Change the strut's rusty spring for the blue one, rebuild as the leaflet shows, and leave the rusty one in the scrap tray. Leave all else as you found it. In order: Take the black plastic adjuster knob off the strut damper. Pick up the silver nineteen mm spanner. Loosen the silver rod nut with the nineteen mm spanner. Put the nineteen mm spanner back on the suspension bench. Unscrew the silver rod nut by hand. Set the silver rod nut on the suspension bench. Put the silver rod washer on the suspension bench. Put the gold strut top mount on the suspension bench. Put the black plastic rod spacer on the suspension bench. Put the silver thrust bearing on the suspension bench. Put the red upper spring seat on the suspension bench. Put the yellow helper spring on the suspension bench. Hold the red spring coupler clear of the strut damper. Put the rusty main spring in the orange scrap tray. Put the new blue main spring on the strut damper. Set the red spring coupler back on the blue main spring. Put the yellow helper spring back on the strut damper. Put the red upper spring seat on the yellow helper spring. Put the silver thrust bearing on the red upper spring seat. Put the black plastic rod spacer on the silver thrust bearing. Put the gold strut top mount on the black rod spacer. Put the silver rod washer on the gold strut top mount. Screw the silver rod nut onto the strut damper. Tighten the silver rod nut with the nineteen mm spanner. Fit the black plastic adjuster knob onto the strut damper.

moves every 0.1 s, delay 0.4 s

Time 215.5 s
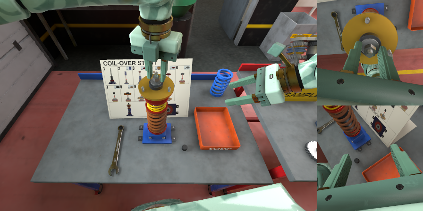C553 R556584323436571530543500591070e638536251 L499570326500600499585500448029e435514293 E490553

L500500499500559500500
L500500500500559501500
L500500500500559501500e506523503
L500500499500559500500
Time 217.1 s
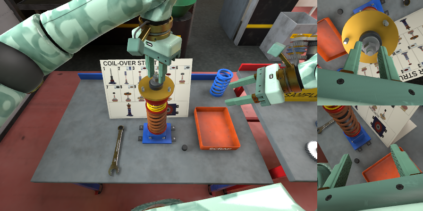C553 R556584323436571530543500591070e638536251 L499570326500600500437500578029e437537297 E490553

hold
hold
hold
L500500499500499500471
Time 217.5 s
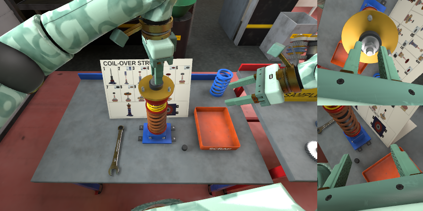C553 R556584323436571530543500591070e638536251 L499570326500600500475500597029e437536297 E490553

hold
L500500499500500500500
L499499501
L499499501500494500500
L499499501500482500500
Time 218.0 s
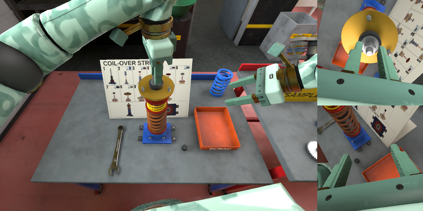C553 R556584323436571530543500591070e638536251 L499570326500600499475501597018e437536297 E490553

L499499501501467500500
L499499500501452500500
L499499500500443500500
L499499500500440500500
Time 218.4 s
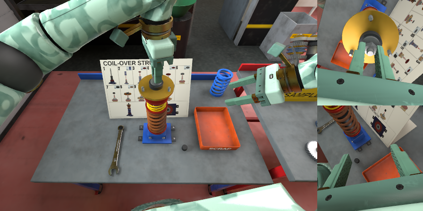C553 R556584323436571530543500591070e637536251 L499570326500600499469501595018e437536297 E490553

L499499500500440500500
L500499499500440500500
L500499499501441500500
L500499499500441500500
